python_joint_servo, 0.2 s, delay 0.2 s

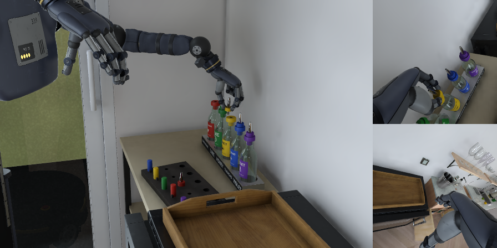R joints -7 133 23 126 101 -51 57, 456 -255 565, 0 0 -100, 100 0 0, 96, tips 15 -12 123, 21 106 124, 4 106 125, -13 107 122, -28 104 102. L joints -9 63 8 91 59 -52 8, 481 553 238, 0 -1 -100, -99 -15 0, 14, tips 15 -32 124, 24 -61 126, 5 -61 125, -10 -43 56, -22 -42 51. Torso joints 898. Base. Camera 939 -1048 819, -33 87 -36, 93 36 0
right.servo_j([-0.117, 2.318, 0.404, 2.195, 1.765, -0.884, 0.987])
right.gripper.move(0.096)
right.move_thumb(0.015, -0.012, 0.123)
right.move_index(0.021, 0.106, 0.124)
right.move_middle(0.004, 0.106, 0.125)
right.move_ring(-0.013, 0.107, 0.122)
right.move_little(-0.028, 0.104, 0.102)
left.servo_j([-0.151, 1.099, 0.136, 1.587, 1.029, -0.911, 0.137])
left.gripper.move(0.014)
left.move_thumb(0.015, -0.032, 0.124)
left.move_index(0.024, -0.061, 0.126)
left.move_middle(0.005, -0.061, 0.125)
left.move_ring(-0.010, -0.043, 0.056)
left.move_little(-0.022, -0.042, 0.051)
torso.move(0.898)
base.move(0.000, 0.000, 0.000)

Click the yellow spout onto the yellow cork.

right.servo_j([-0.116, 2.317, 0.403, 2.195, 1.765, -0.885, 0.986])
left.servo_j([-0.104, 1.105, 0.116, 1.504, 1.052, -0.900, 0.088])
left.gripper.move(0.000)
left.move_thumb(0.019, -0.059, 0.112)
left.move_index(0.021, -0.044, 0.119)
left.move_middle(0.005, -0.049, 0.119)
left.move_little(-0.021, -0.042, 0.051)
